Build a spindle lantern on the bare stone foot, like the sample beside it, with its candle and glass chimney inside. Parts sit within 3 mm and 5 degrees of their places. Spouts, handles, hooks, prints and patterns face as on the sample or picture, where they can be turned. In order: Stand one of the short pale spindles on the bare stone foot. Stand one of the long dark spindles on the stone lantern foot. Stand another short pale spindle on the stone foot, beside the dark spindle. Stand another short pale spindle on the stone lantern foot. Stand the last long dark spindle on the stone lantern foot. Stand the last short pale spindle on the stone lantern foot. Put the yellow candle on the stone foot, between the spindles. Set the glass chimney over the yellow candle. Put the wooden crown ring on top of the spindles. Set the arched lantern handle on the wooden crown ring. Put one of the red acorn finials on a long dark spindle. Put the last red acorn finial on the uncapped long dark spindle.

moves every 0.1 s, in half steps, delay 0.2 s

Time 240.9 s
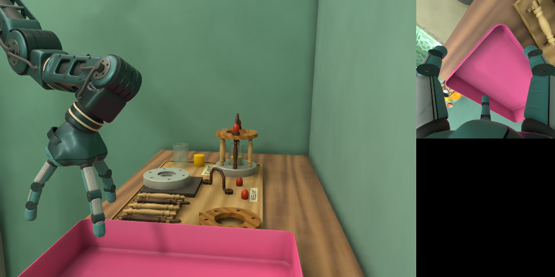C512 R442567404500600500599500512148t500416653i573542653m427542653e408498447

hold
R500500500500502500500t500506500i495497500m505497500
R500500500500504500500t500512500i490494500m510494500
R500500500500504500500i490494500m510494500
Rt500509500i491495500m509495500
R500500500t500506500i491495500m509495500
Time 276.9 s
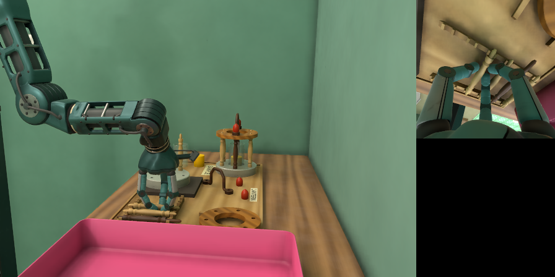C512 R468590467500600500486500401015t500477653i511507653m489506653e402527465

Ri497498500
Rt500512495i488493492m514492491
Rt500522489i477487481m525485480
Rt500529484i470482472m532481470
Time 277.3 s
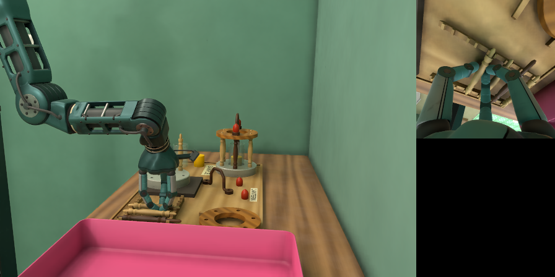C512 R468590467500600500486500401011t500476653i508505654m492504654e402527465

Ri471483473m530482472
Rm531482471
hold
hold
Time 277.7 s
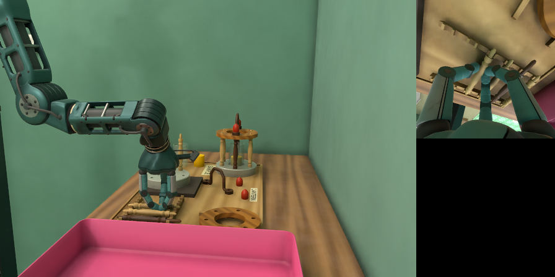C512 R468590467500600500486500401006t500478652i505503650m495503652e402527465

R499488502501500498500
R499478502502498494500i472484475
R497474503504494486500
R497470505506492477500
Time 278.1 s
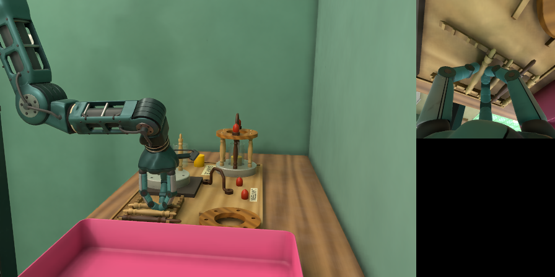C512 R468588467502600500487500401006t500478652i505503650m495503652e401527466

R496468514508490471500
R495468519508488469500
R493468525509486467500
R494468530509486467500
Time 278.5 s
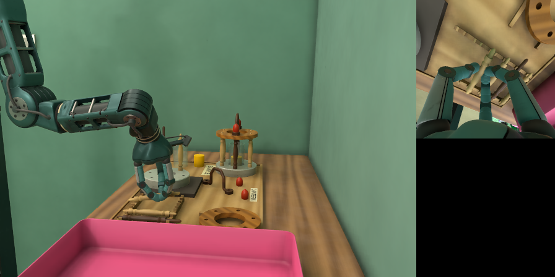C512 R468581469519598505494506400006t500478652i505503650m495503652e391530467

R493468535511486468500
R492468539511486468500
R491470541509486467500
R493470544509488467500
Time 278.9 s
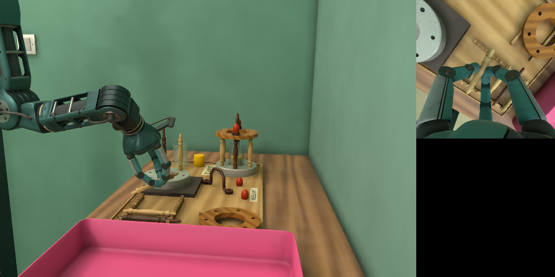C512 R467574476542589515507513401006t500478652i505503650m495503652e380531471

R492472547511486468500
R489472551511486468500
R488474553509486465500
R488476553509486465500
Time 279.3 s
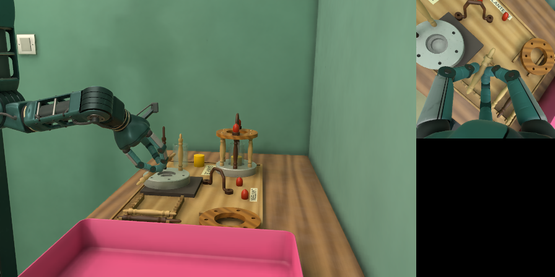C512 R466567487561575526521516404006t500478652i504503650m495503652e370531474

R486478552511486468500
R486480552511488468500
R486484554509486467500
R484488554509486467500
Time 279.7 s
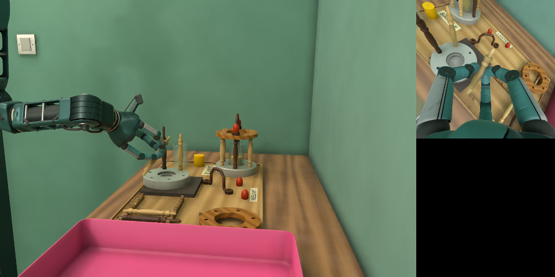C512 R464561499575555537535515407005t500478652i504503650m495503652e362530475

R482492551511486468500
R481496549511486468500
R480502546509486465500
R479510542509486465500
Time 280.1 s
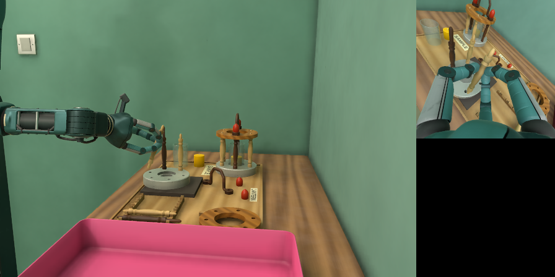C512 R461558511582533548547511412005t500478652i504502650m494503652e357529474

R478518536508486469500
R478524527508488471500
R481524518506490479500
R487516509504494486500
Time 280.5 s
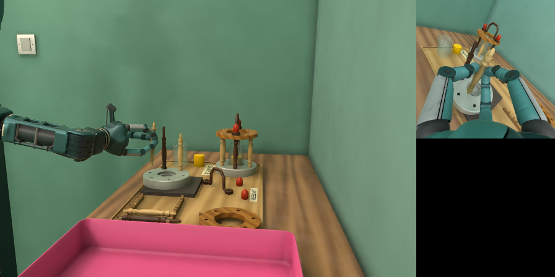C512 R456560520581509557557503418005t500478652i504502650m494503652e359530472

R493508502
R498502501501498498500
hold
hold
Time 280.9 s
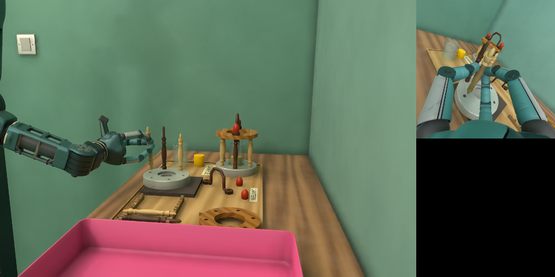C512 R454563521580500560560500420005t500478652i504502650m494503652e361530472

hold
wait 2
R500500500501500504500
R500500500502500509500
R502502499502500509500
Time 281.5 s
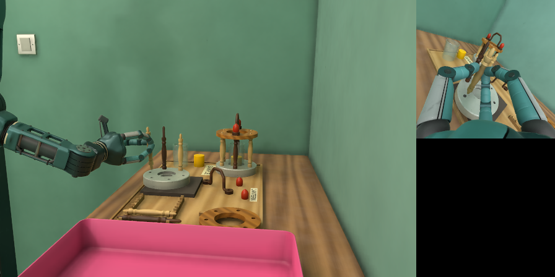C512 R454563522579501561561501421005t500478652i504502650m494503652e361530472

R502502499502500509500
hold
hold
hold
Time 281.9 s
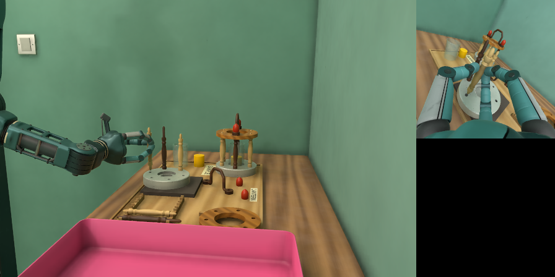C512 R454563521579505561561505421005t500478652i504502650m494503652e361530472

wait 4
R499508502
R499516502499500502500
R500520500
R500520500
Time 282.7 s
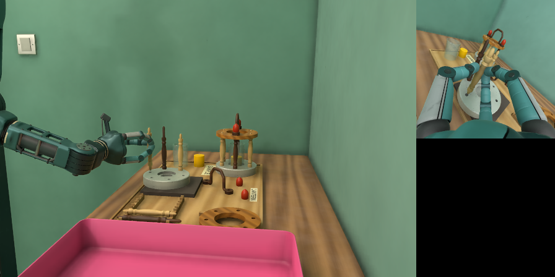C512 R454565522579505561561505421005t500478652i504502649m494503652e362530472

R500520500
R498522499
R498526499499500502500
R500530500
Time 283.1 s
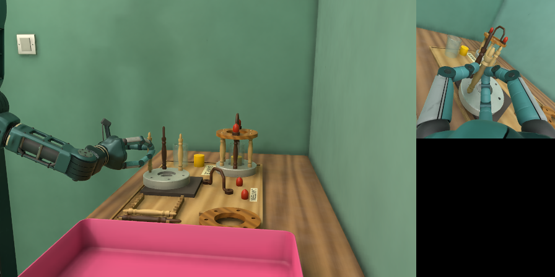C512 R454568522579504561561506421005t500478652i504502649m494503652e364530472

R499530502
R498532501
R498528501
hold
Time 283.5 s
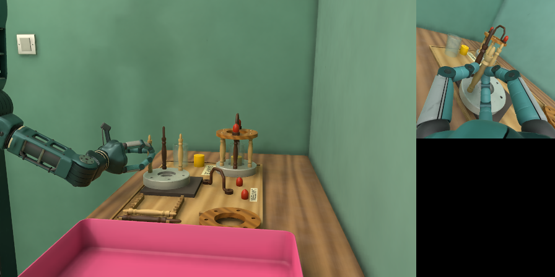C512 R454571521579503561561506421005t500478652i504502650m495503652e367531472

hold
R498508499
R498502499t500521489i478488483m525486480
Rt500508497i492495495m509495494
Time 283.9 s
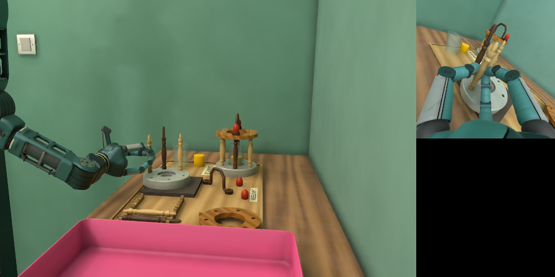C512 R454572522579503561561506421005t500478652i504502650m495503652e367531472

Rt500499500i501500500m500500499
R498504499t500499500i501501500m499500500
Rt500499500i501501500m499501500
Rt500499499i502501500m499501499
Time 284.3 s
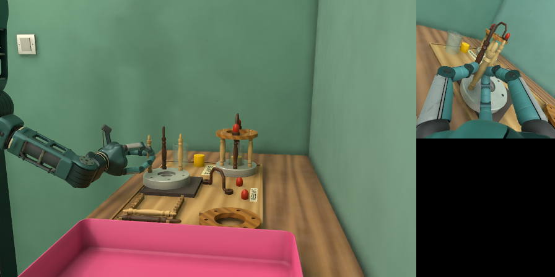C512 R454572521579505561560506421009t500476653i505503650m493504653e366531472

Rt500495499i506504500m495503499
Rt500490499i515509501m485509499
Rt500492500i515508502m482510499
Rt500497500m488507500
